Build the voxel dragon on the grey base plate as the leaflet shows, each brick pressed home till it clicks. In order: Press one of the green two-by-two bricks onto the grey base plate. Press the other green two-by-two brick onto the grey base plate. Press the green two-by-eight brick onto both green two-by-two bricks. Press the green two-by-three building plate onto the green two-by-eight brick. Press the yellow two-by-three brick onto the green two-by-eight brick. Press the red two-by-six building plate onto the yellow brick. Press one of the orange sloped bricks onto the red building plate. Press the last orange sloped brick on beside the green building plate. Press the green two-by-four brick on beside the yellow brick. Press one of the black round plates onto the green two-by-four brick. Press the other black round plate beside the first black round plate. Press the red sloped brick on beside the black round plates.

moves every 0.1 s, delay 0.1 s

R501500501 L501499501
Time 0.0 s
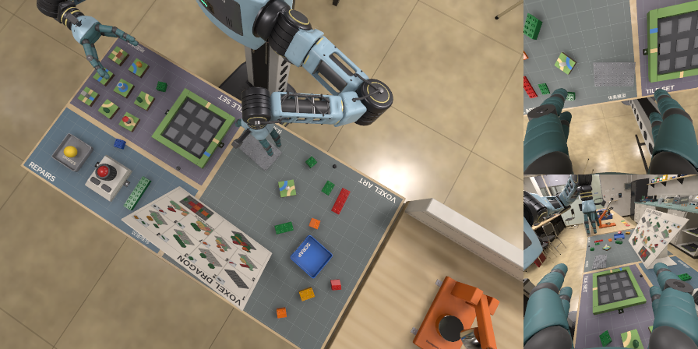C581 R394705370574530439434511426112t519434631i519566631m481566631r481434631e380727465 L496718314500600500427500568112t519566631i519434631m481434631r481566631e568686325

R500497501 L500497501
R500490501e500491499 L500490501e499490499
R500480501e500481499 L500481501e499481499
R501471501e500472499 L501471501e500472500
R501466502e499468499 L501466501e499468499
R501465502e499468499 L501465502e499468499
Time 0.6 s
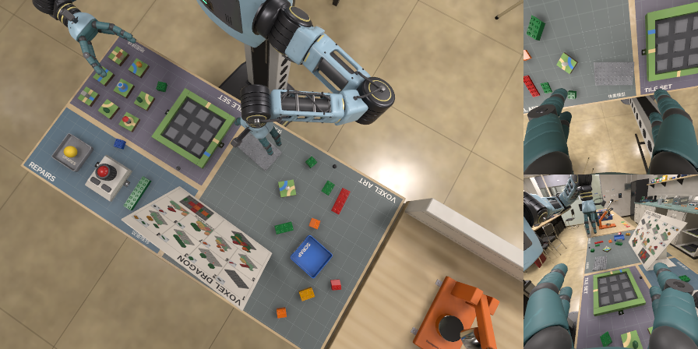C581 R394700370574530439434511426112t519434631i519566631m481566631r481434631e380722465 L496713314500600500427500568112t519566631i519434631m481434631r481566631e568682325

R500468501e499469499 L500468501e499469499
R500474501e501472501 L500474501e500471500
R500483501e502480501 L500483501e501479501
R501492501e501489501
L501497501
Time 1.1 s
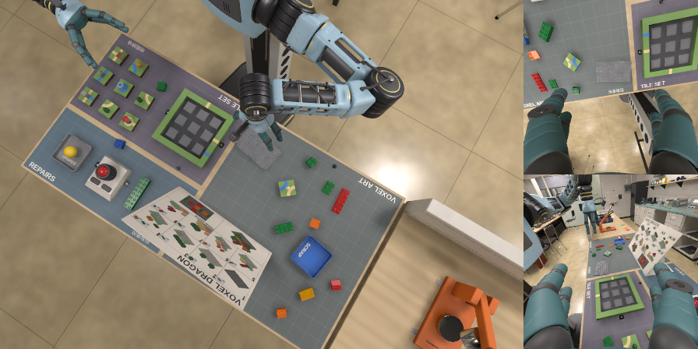C581 R394689370574530439434511426112t519434631i519566631m481566631r481434631e380710465 L496702314500600500427500568112t519566631i519434631m481434631r481566631e568670325

hold
hold
hold
hold
L504495498498502502500t500490500i500510500m500510500r500490500
L507493494496505504500t500488500i500512500m500512500r500488500
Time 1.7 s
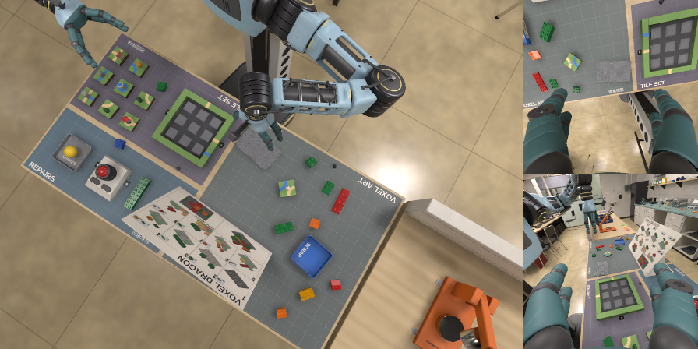C581 R394688370574530439434511426112t519434631i519566631m481566631r481434631e380710465 L496701314500600500427500568112t519566631i519434631m481434631r481566631e568669325

L511497488493510507500t500489500i500512500m500512500r500489500
L514506485491514509500t500489500i500511500m500511500r500489500
L514516483490516511500t500489500i500511500m500511500r500489500
L513523483490518512500t500489500i500511500m500511500r500489500
L510527485490518513500t500489500i500511500m500511500r500489500
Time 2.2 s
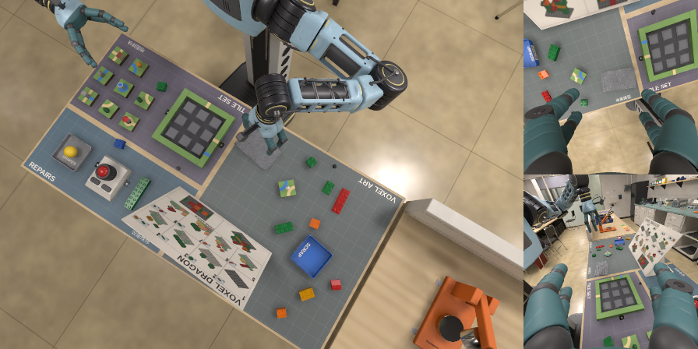C581 R394688370574530439434511426112t519434631i519566631m481566631r481434631e380710465 L500703309488599491439500579079t519547631i519452631m481452631r481549632e573677332

L507529488491519514500t500500499i500500499m500500499r500500499
L503530492491519514500t500492499i500512499m500512499r500488499e509537544
L498531495492520514500t500496500i500504500m500504500r500496500e502540541
L492531500493520515500i500505500m500505500r500495500e498536537
L485531505494520515500t500492499i500512499m500512499r500488499
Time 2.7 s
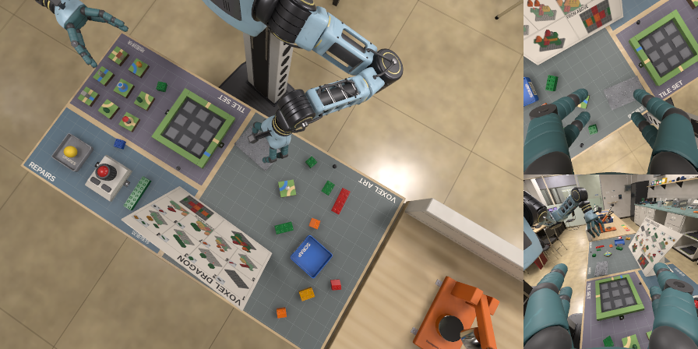C581 R394688370574530439434511426112t519434631i519566631m481566631r481434631e380709465 L501715304467593486462500592058t519537631i519462631m481462631r481538631e579691349

L478532512495521515500t500501500i500501500m500501500r500499500
L471532517496521514500t500501500i500499500
L463532524497521514500
L456532530499520513500m500497500
L450531535500519512500t500501500
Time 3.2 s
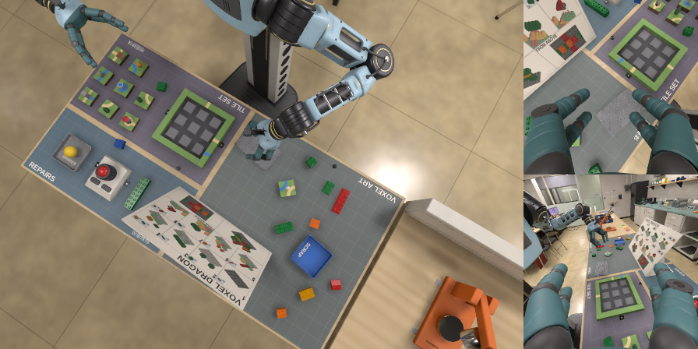C581 R394688370574530439434511426112t519434631i519566631m481566631r481434631e380709465 L490728309446584494489500599056t519536631i519464631m481464631r481536631e578700359

L447529538500517511500
L446527540500515510500
L445525542501513509500
L445523544501511508500
L445521544501510507500
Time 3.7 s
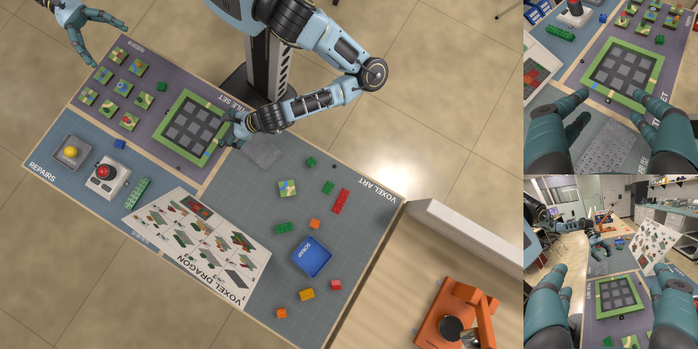C581 R394688370573530439434511426112t519434631i519566631m481566631r481434631e380709465 L469739324435576507511500599058t519537631i519463631m481463631r481537631e574703354

L445520545501508506500
L446519545502507506500
L445518545502505505500
L445517546502504504500
L445517547501503504500
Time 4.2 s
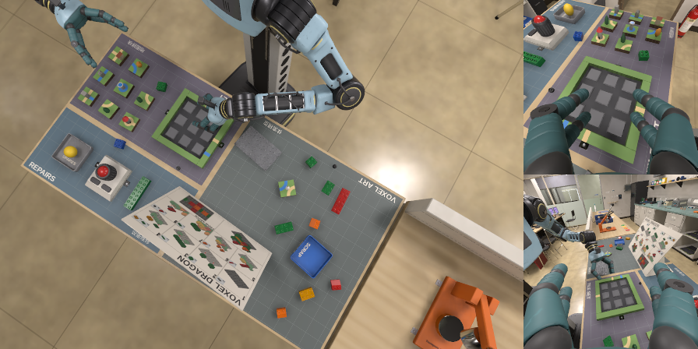C581 R394688370574530439434511426112t519434631i519566631m481566631r481434631e380709465 L446747342430570515521500598058t519537631i519463631m481463631r481537631e562714347

L445516547501503503500
L445516547501502503500
L445516547501501503500
L445517547501500503500
L446518547
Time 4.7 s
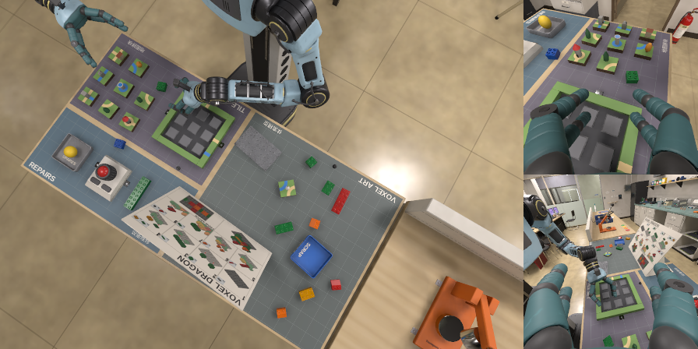C581 R394688370574530439434511426112t519434631i519566631m481566631r481434631e380709465 L424754360428567518524500597058t519537631i519463631m481463631r481537631e541730354

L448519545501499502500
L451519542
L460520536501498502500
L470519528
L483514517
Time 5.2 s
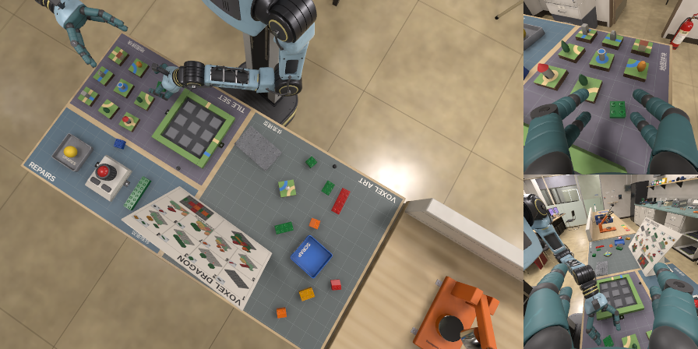C581 R393688371574530439434511426112t519434631i519566631m481566631r481434631e380709465 L403761377426564518523500597058t519537631i519463631m481463631r481537631e522736367

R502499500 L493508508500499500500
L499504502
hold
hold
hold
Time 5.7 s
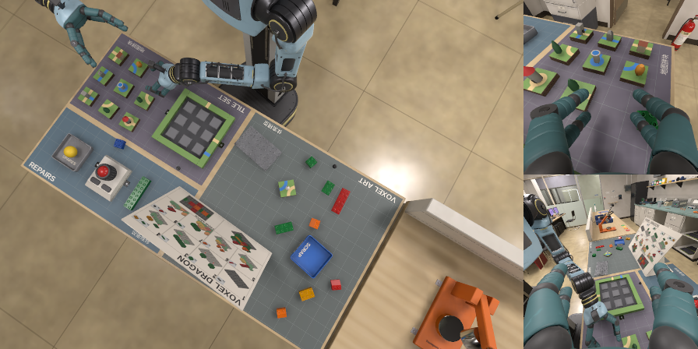C581 R393688371574530439434511426112t519434631i519566631m481566631r481434631e380709465 L400764380425564517522500597058t519537631i519463631m481463631r481537631e518736370

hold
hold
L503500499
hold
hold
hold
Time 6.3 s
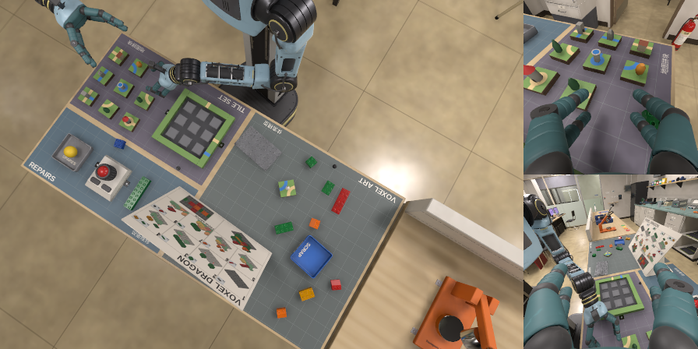C581 R393688371574530439434511426112t519434631i519566631m481566631r481434631e380709465 L400764380425564517522500598058t519537631i519463631m481463631r481537631e518736370

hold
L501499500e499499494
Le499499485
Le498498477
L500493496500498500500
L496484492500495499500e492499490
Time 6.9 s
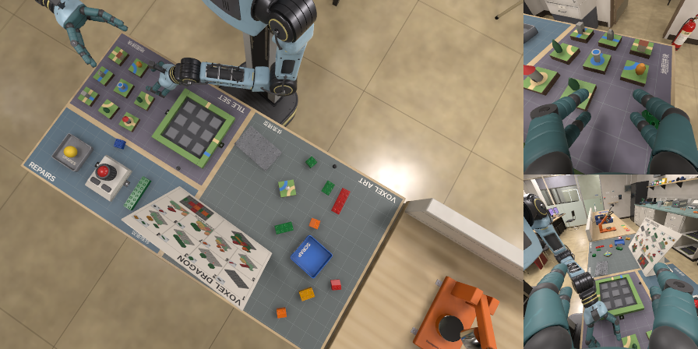C581 R393688371574530439434511426112t519434631i519566631m481566631r481434631e380709465 L400764380425564517522500598058t519537631i519463631m481463631r481537631e518736367

L490478485500489498500
L485476478500484497500
L481479471500480497500
L479481466500478497500
L479483464500476497500
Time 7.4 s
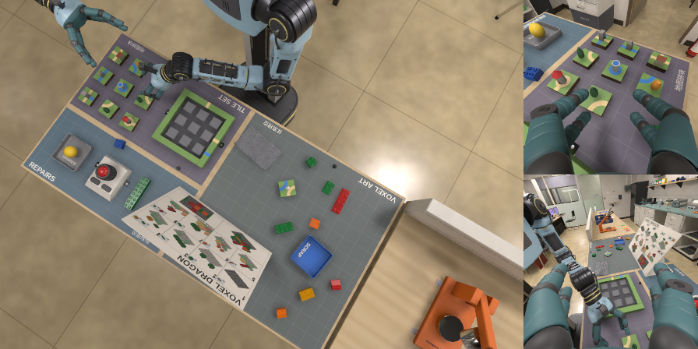C581 R393688371574530439434511426112t519434631i519566631m481566631r481434631e380710465 L395757372426567504505500600058t519537631i519463631m481463631r481537631e512735367

L480485462500476496500
L482486461500475496500e467492507
L485487459500475497500e469491494
L495486456500476498500e479493489
L507486456500478499500e491497490
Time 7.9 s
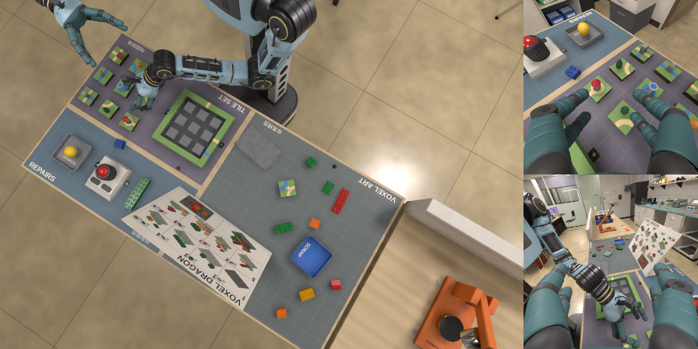C581 R393688371574530439434511426112t519434631i519566631m481566631r481434631e380709465 L387751356432570480472500596058t519537631i519463631m481463631r481537631e500733371

L522491477499488501500
L534498506498500503500e533509509
L537507536498510504500
L534511553498515504500
L527514562499518503500
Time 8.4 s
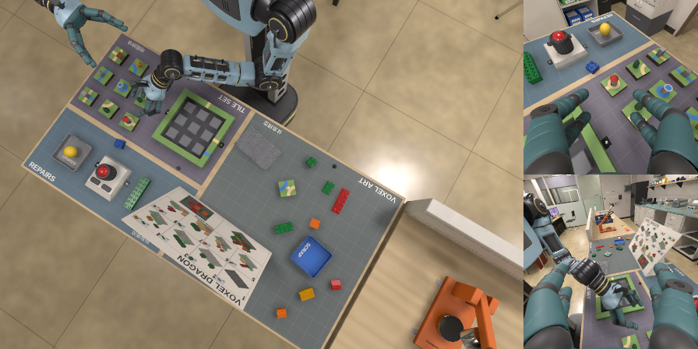C581 R394688371574530439434511426112t519434631i519566631m481566631r481434631e380709465 L396750354432568474464500593058t519537631i519463631m481463631r481537631e505735371

L522516565499519503500
L518517567500519502500e528501507
L517518567500518502500e524500505
L515518565500517502500
L514520562500517502500
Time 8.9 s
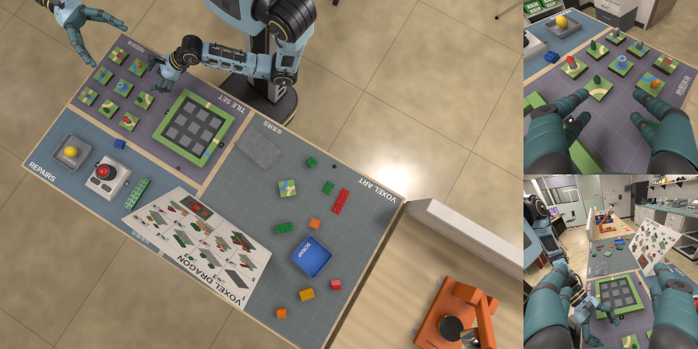C581 R393688371574530439434511426112t519434631i519566631m481566631r481434631e380709465 L404756380425566491488501599058t519537631i519463631m481463631r481537631e519736376

L511521552501514502500
L509521541501511501500
L506516526501507501500
hold
hold
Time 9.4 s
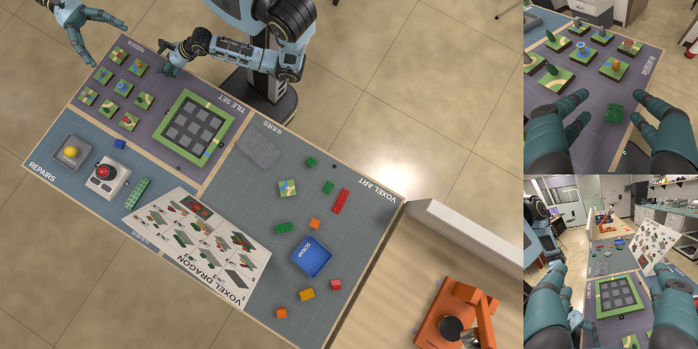C581 R393688371574530439434511426112t519434631i519566631m481566631r481434631e380709465 L408764398424564503504500600058t519537631i519463631m481463631r481537631e524735378

hold
hold
L499501500500503500500
L497502501500506500500
L495503501500509500500
L494503501500510500500
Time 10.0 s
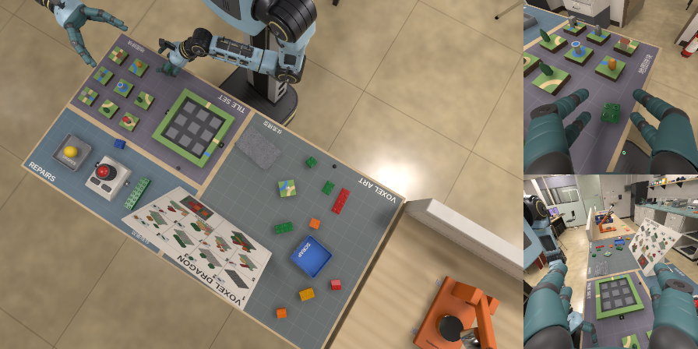C581 R393688371574530439434511426112t519434631i519566631m481566631r481434631e380709465 L407765399424564505507500600058t519537631i519463631m481463631r481537631e524736377

L493503500500510500500
L494504500500509500500
L496507500500507500500
L499510500
L500512500
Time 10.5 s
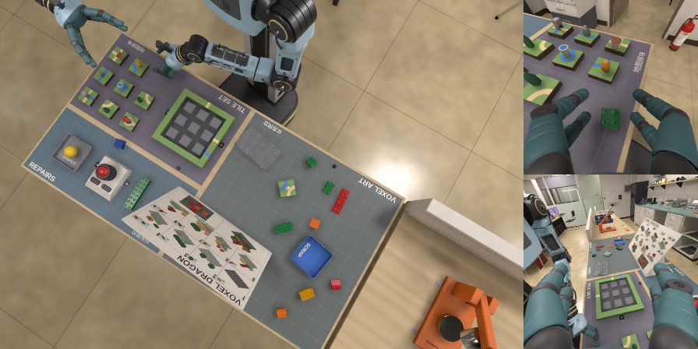C581 R393688371574530439434511426112t519434631i519566631m481566631r481434631e380709465 L405767399425565515520500598058t519537631i519463631m481463631r481537631e520736370

L501512500e499500496
L501510500
L501507500
hold
hold
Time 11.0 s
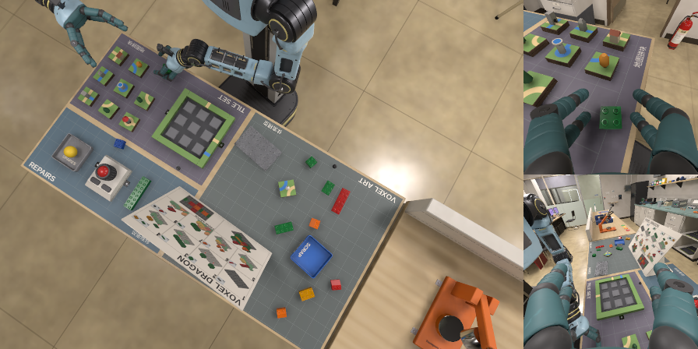C581 R393688371574530439434511426112t519434631i519566631m481566631r481434631e380709465 L404771399425564516521500598058t519537631i519463631m481463631r481537631e519736369

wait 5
L501499501
hold
hold
Lt500488500i500512500m500512500r500488500
hold
Lt500488500i500512500m500512500r500488500
Lt500492500i500508500m500508500r500492500
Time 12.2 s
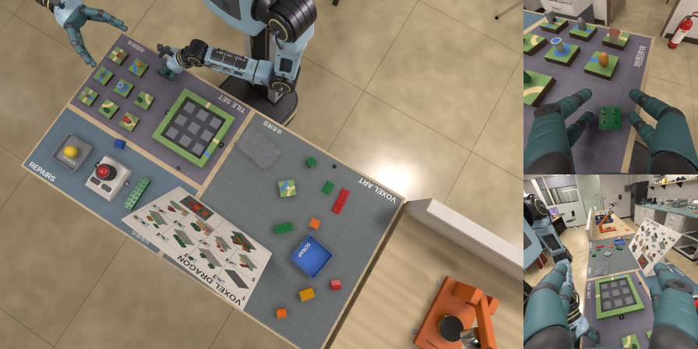C581 R393688371574530439434511426112t519434631i519566631m481566631r481434631e380709465 L404771399425565516521500598043t519529631i519470631m481470631r481530631e519736369

Lt500492498i500512497m500512497r500488497
Lt500496500i500504500m500504500r500495500
Lt500494498i500509497m500509497r500490497
Lt500486495i500521491m500524490r500476490
Lt500478489i500533482m500537480r500464480
